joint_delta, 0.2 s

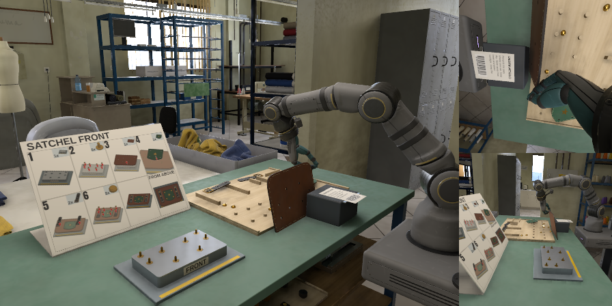R joints -30 34 -26 72 -5 99 -44, 428 20 146, -61 -69 -40, 24 32 -92, 0, tips 18 43 102, 16 49 105, 4 57 105. Torso joints 497. Base. Camera -170 975 450, 70 -67 -24, -69 -72 -1

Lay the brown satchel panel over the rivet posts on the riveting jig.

R477497506542429472438500t501512494i500487495m500501500 B500500500
